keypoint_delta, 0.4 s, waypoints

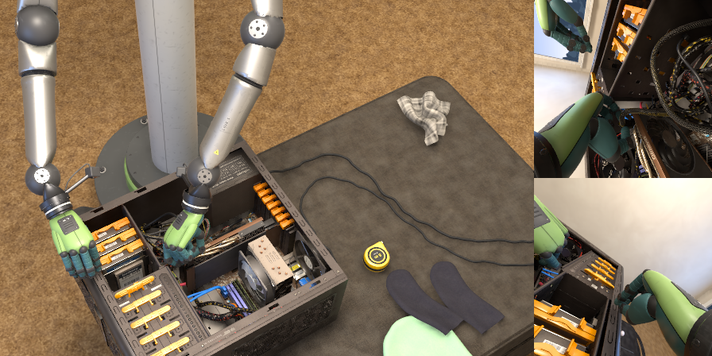R -290 1532 820, 25 90 -37, 47 -44 -76, 0, tips 11 46 120, 22 48 125, 4 54 126, -13 51 122, -27 53 110. L -87 1597 876, 34 86 -38, 82 -7 58, 6, tips 20 -32 107, 18 -60 109, 6 -45 63, -10 -43 56, -22 -42 51. Camera 2211, 4 82 57, 100 -5 0

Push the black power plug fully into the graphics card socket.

R500500500t502500500i500499499m500498499r500500500l500500500 L504503497497500497506499503t499480488i504520487r500500500l501501501
